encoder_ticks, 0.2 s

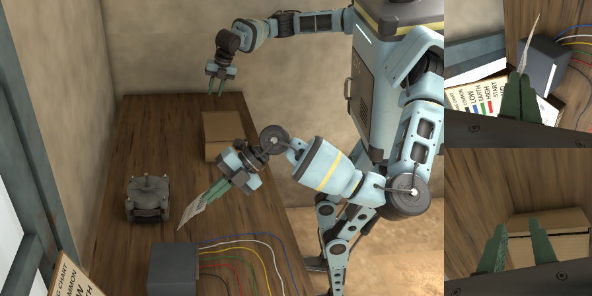R joints 85 28 -79 80 68 -82 -48, 575 -158 144, 21 3 -98, -96 -15 -21, 28. L joints 33 54 -14 105 26 -71 113, 552 494 198, 71 29 -65, -69 10 -71, 0. Torso joints 504. Base. Camera 509 1149 812, 2 -81 -58, -100 -4 3
3017,2370,1153,2962,2816,1114,1501,28,2423,2659,1891,3240,2338,1235,3330,0,504,0,0,2048

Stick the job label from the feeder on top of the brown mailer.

3018,2370,1154,2963,2816,1114,1502,28,2444,2655,1856,3300,2411,1220,3272,0,503,0,0,2048
